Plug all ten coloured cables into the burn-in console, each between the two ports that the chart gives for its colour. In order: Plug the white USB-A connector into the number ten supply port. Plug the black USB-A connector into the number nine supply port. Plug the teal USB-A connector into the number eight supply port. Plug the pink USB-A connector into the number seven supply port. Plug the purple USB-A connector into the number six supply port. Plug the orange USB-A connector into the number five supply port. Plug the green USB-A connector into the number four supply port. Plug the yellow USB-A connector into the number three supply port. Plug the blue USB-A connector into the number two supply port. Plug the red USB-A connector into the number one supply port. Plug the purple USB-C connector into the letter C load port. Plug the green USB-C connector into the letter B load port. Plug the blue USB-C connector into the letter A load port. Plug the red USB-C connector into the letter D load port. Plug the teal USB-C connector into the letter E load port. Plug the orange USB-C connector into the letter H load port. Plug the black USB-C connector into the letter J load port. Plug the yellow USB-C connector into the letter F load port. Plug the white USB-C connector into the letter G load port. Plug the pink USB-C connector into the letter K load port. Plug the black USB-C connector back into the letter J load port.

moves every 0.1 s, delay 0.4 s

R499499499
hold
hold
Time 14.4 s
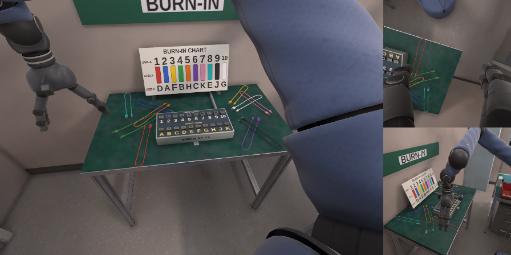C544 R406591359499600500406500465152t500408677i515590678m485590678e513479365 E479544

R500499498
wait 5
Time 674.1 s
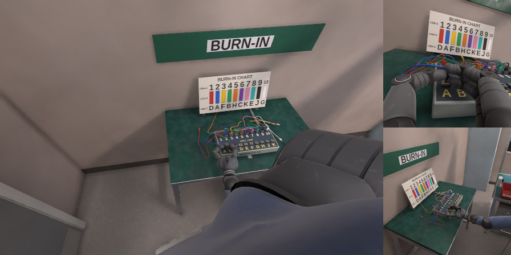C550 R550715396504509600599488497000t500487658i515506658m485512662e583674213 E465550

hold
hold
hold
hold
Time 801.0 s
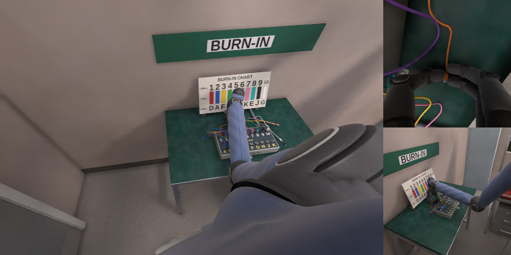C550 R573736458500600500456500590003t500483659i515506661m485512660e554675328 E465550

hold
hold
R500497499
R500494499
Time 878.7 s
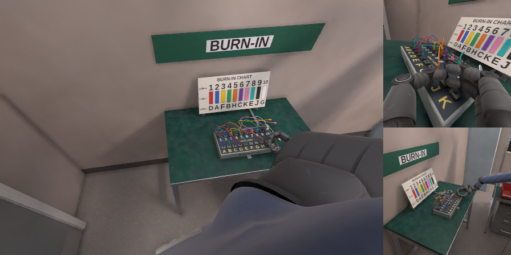C550 R618715407416516553551484585000t500487659i515506658m485509659e654637270 E465550

R498500500
hold
R498499501
hold
R499498499
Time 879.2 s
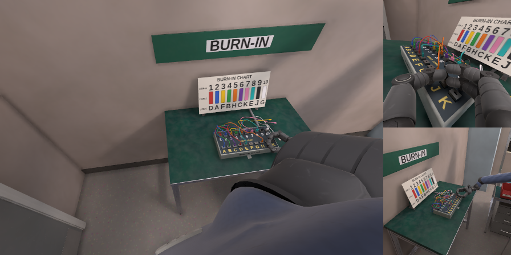C550 R618716407416516553551484585000t500487659i515506658m485509659e654637271 E465550

hold
hold
R499499500
hold
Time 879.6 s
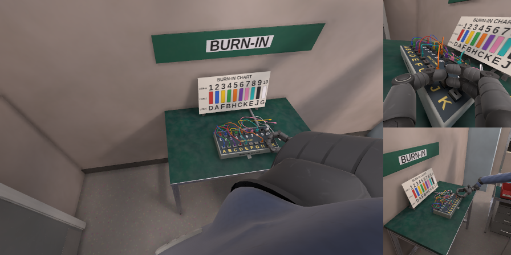C550 R617716407416516553551484585000t500487659i515506659m485509659e654637271 E465550

hold
hold
R498499500500500499500
R498499500499500498500
R498499499499500498500
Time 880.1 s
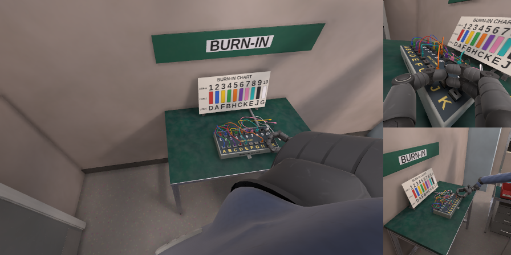C550 R618716407416516553551484585000t500487659i515506659m485509659e654637271 E465550

hold
R499500499500500498500
R499500500501500498500
R498500500501500498500
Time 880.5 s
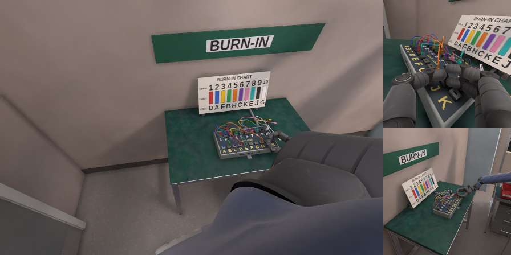C550 R617716407417518552550484585000t500487659i515506659m485509659e654637270 E465550

R498500499501500497500
R498500499501500497500
hold
R499500500500500499500
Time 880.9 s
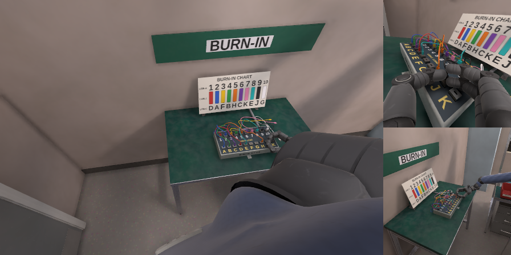C550 R617717408417519553550482585000t500487659i515506659m485509659e655636270 E465550

R499500500500500499500
hold
hold
hold
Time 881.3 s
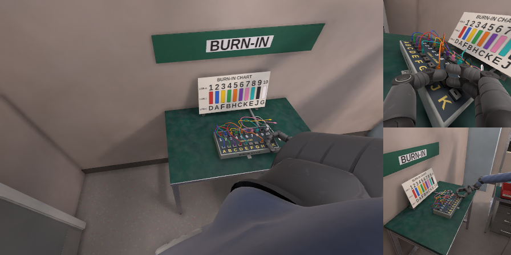C550 R617717408418521553549480585000t500487659i515506659m485509659e655636269 E465550

R499500499501500499500
R498500499502500498500
R498500499503500497500
R498500499503500497500
R498500499503500498500
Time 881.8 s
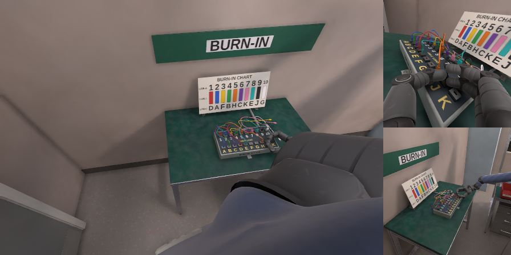C550 R617717408418522553549479585000t500487659i515506659m485509659e655636268 E465550

R499500499502500498500
R499500499
hold
hold
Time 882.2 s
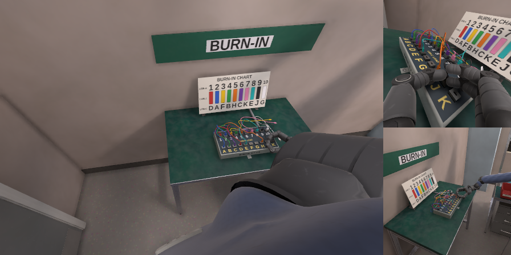C550 R617717407419523554548473584000t500487659i515506659m485509659e655636267 E465550

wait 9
R499499500
hold
hold
hold
hold
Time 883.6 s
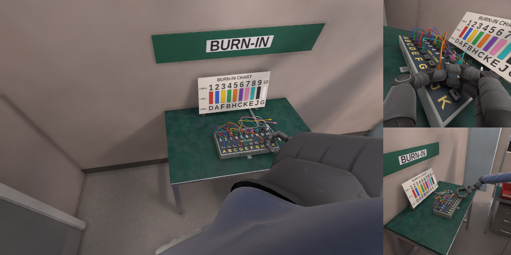C550 R617717407419523554548472583000t500487659i515506659m485509659e655636266 E465550

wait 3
Rt500508495m500494498
Rt500507496i500498499
R499499499t500503497i500502500m500499499
Rt500500499i500505501m500503501
Rt500499499i500506501m500504501
Rt500498499i500505501m500504501
Rm500503501
Ri500502500m500501500
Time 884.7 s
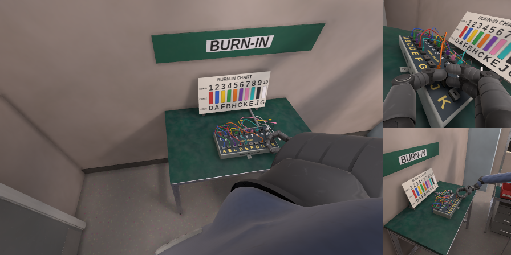C550 R617717407419523554548473583000t500487659i515508659m485509659e655636266 E465550

hold
Ri500499500
hold
Rt500499500i500501500m500501500
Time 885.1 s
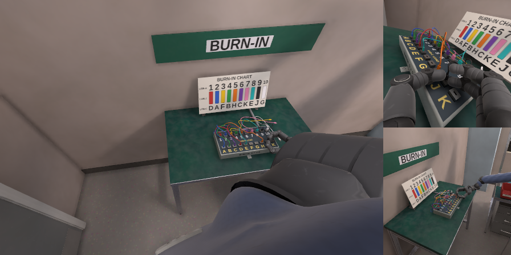C550 R617717407419523554548472583005t500485658i515513660m485513660e655636266 E465550

Rt500496500i500504500m500504500
hold
hold
Ri500501500
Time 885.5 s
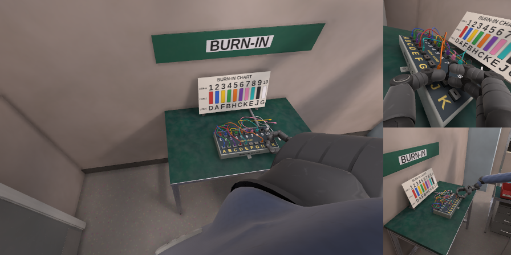C550 R617717407419523554548472583005t500485658i515513660m485513660e655636266 E465550

R499499499500501500500
R499498499500502500500
R498496499499505501500
R498494499498511502500
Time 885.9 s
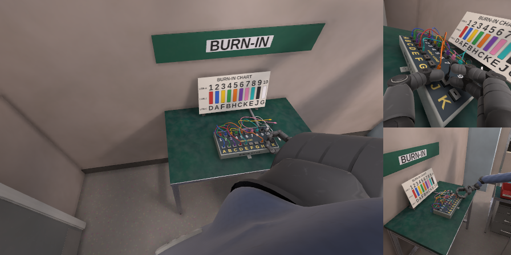C550 R617717407419523554548472583013t500482658i515517660m485517660e655636266 E465550

R497494499497517502500e475525457
R497494499496521502500e471525450
R498493499496524503500e463529450
R498494500496525504500
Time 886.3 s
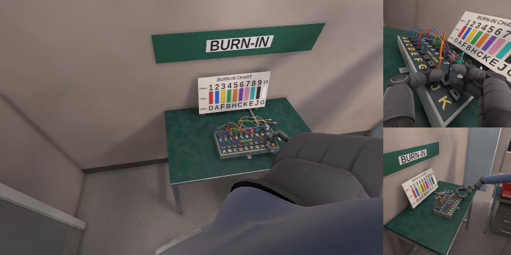C550 R617716407422523558553474581013t500481658i515517660m485517660e651640258 E465550

R497495501496525504500
R497495502496525503500
R498494501496525503500
R497494501496523503500
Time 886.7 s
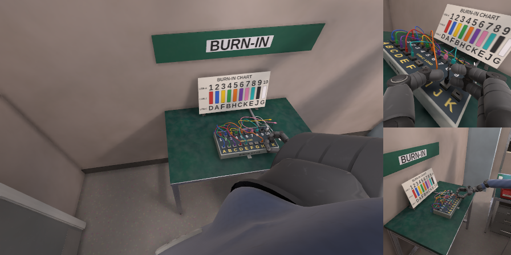C550 R617714408442525578576481562013t500481658i515517660m485517660e636652237 E465550

R497495500497520503500
R496495500498516502500
R496496500498510501500
R496497500
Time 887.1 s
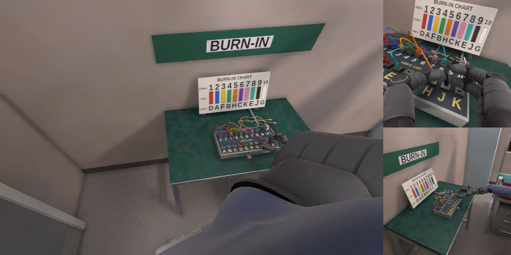C550 R617712409471528591594489533013t500481658i515517660m485517660e614664224 E465550

hold
hold
hold
R498500500501501500500
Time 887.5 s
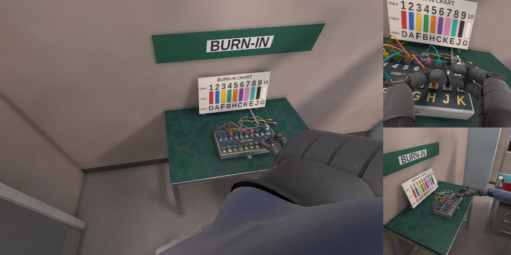C550 R617711409488531594598492516013t500481658i515517660m485517660e604669220 E465550

R496502500
R496502500
R497502500t500500501
R498502500
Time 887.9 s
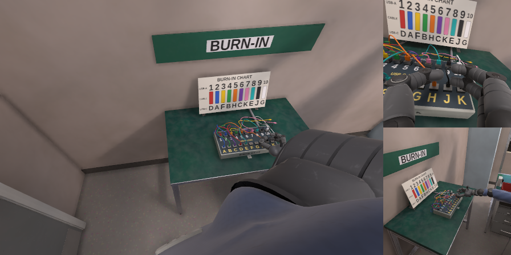C550 R616711409488531594598492515013t500481658i515517660m485517660e602669220 E465550

R499502500
hold
R500501499
hold
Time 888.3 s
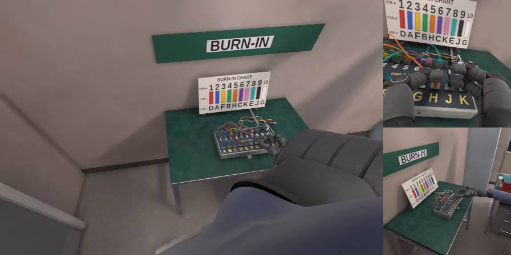C550 R616712409488530595599492515013t500482658i515517660m485517660e601670220 E465550

R500502499
R500502499
R500503499
hold
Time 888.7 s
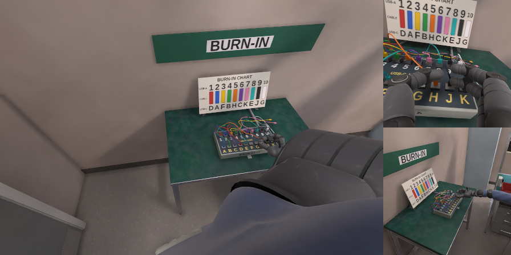C550 R616712409488530595599492515013t500481659i515517660m485517660e601670220 E465550

R500504500t500501499
hold
R500505500
hold
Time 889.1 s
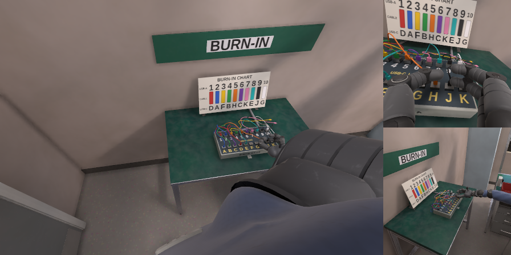C550 R616713409488530595599492515014t500481659i515517660m485517660e601670221 E465550

R499506499m500500501
R499507499
Rm500500502
R500506499499500500500
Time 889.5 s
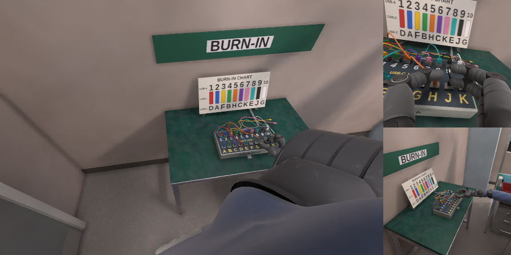C550 R616713409488530595599492515013t500482658i515517660m485517659e602670221 E465550

hold
R499506500
hold
Rm500501502
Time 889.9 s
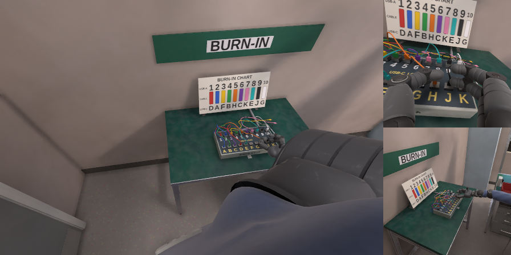C550 R617713409489530595599492515013t500482658i515517660m485517659e602670221 E465550

R499504500t500500501
R499500500
R500497499
R501494498m500501502
R500493498
Rm500500499
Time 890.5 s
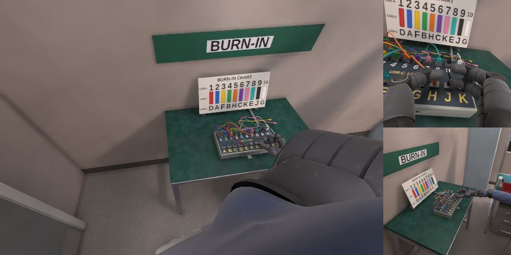C550 R617713409489531594599492515013t500482659i515517660m485517660e602670221 E465550

Rt500500499
hold
Rt500499500
R500497498t500498500i500501500m500501500
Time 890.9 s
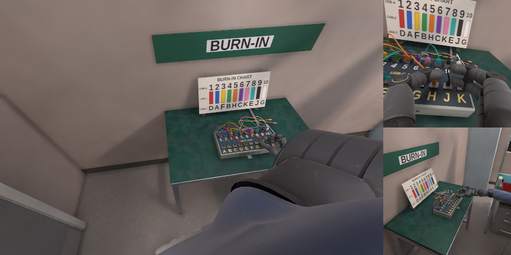C550 R617711408488531594599492515013t500482659i515517660m485518662e602669220 E465550

R501495495
R506488491499501496500
R514480489499502490500i500501500
R522473494497505479500e510491491
R528471503496509467500e504498500
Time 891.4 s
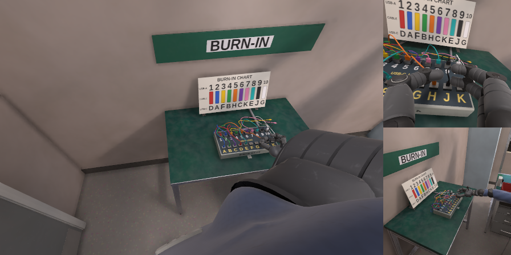C550 R617710407488531595599492515015t500480659i515518660m485518661e602669219 E465550

R527475512494511462500
R520484519491512465500
R515490524490512468500
R511494525487512472500
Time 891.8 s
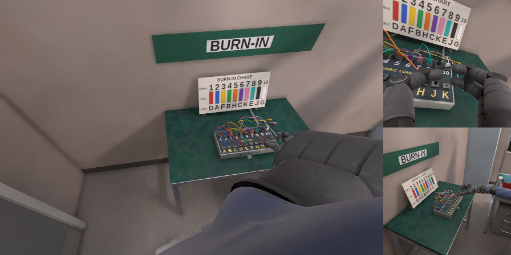C550 R627700405505535594593464509016t500480658i515518660m485518661e605666215 E465550

R510496525485511475500e487521553
R508497525483510477500e493518560
R508499524480508481500e500513565
R507499525477506485500e509506570
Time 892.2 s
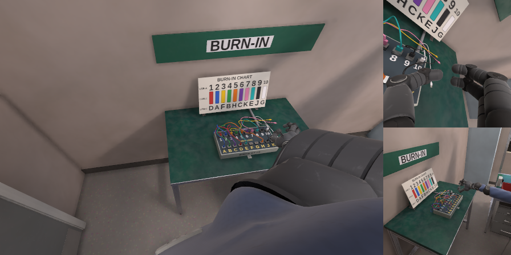C550 R636696414536539585567426505016t500480658i515519660m485518661e599674228 E465550

R507499526475505488500e520498576
R506500528471501491500
R507502531465495495500e531483582
R508503533462490500500e512487580
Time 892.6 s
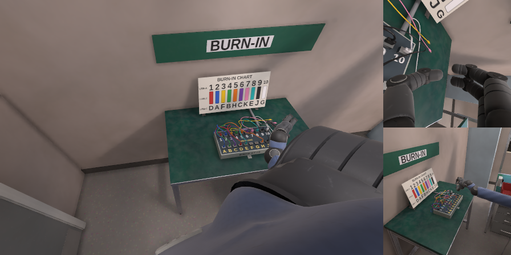C550 R640696423556547568545414522016t500480658i515519660m485518661e600678251 E465550

R507503531464485505500e483499570
R505504528468482509500
R503506523473481511500
R501508521477481512500
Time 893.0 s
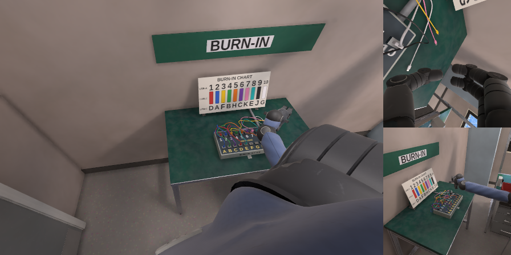C550 R644698435557568545534430563016t500480658i515519660m485518661e610673282 E465550

R500510520479481512500
R500514522481479513500
R499518524482478514500
R497522525483477515500
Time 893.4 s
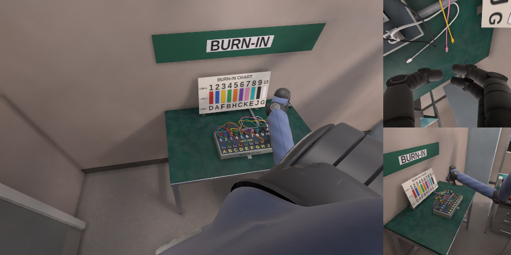C550 R645702446536590524519467593016t500480658i515519660m485518661e596674306 E465550

R496528525485480513500
R495536524489484511500
R496535516494490506500
R498529508
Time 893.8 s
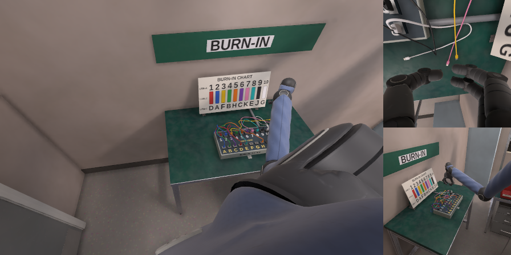C550 R644711455512599505491496600016t500480658i515519660m485518661e586666333 E465550

R500519502
R500511500
hold
R500501499
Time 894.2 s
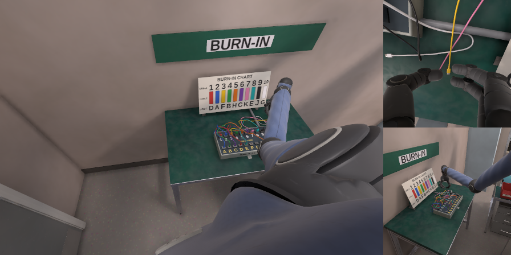C550 R642727462501600493474507596016t500480658i515519660m485518661e586656347 E465550

R500499498501500500500
R500498498
hold
hold
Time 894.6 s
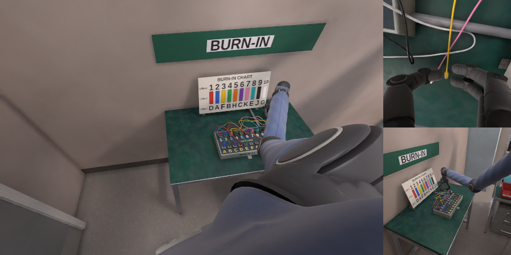C550 R642730463501600495475506597016t500480658i515519660m485518661e585656348 E465550

hold
hold
R501497498
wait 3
R500499498499499500500
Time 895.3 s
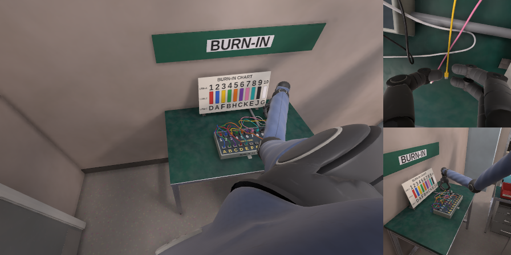C550 R643730463501600495475505597016t500480658i515519660m485518661e585656347 E465550

R500501499498497500500
R501503499498496500500
R500504499498495499500
R500503499498496499500
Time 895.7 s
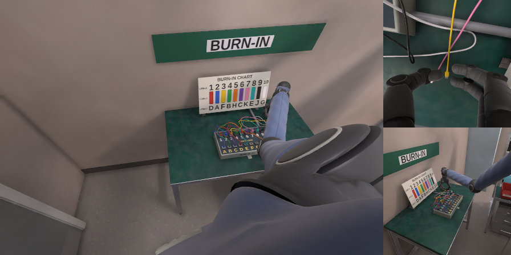C550 R643730463501600494474506596016t500480658i515519660m485518661e586656347 E465550

R500503499
R500502499
R500502498500500500500
R500502498
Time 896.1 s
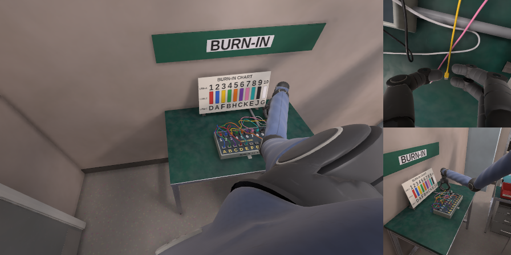C550 R643733463502600491468509594016t500480658i515519660m485518661e587654349 E465550

R500502499
R499501499
R499497498m500501500
hold
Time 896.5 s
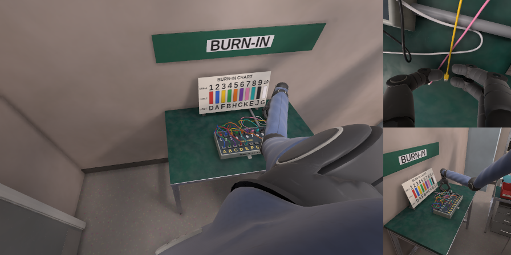C550 R643735463502600490468510594016t500480658i515519660m485518661e588654350 E465550

hold
R500498499
hold
hold
